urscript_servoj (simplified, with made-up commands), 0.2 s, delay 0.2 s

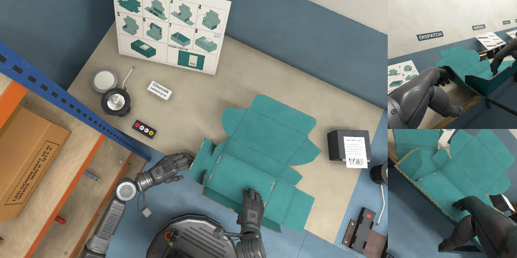R joints 17 10 -49 110 -6 -81 40, 398 4 773, 5 1 -100, 98 21 5, 96, tips 15 -12 123, 21 104 125, 4 106 125, -13 107 121, -28 104 103. L joints -14 25 12 106 96 -43 -53, 412 247 824, 42 -56 -71, -74 23 -63, 71, tips 15 -4 125, 21 -92 125, 4 -89 125, -13 -90 122, -27 -91 109. Torso joints 300. Base. Camera 367 205 1762, 20 10 -97, 48 -88 1
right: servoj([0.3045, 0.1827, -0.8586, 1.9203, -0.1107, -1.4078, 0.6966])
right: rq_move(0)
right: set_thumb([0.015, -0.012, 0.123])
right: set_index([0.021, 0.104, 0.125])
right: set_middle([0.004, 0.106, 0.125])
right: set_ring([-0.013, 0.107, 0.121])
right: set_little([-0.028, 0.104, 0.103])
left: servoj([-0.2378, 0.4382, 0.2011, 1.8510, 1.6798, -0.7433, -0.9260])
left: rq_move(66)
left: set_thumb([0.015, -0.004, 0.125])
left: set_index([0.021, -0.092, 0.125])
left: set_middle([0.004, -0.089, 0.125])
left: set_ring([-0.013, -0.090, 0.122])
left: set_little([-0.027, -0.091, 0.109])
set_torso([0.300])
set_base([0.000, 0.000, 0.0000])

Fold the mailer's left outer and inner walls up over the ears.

right: servoj([0.3083, 0.1782, -0.8520, 1.8917, -0.0714, -1.4248, 0.6848])
right: rq_move(23)
right: set_index([0.021, 0.106, 0.124])
right: set_middle([0.005, 0.097, 0.127])
right: set_ring([-0.012, 0.106, 0.122])
right: set_little([-0.028, 0.104, 0.102])
left: servoj([-0.0863, 0.5977, 0.0898, 1.7963, 1.5776, -0.8186, -0.4401])
left: rq_move(44)
left: set_thumb([0.015, -0.001, 0.124])
left: set_index([0.022, -0.098, 0.125])
left: set_middle([0.004, -0.093, 0.126])
left: set_ring([-0.013, -0.094, 0.122])
left: set_little([-0.028, -0.095, 0.107])
set_base([0.000, 0.000, 0.0002])
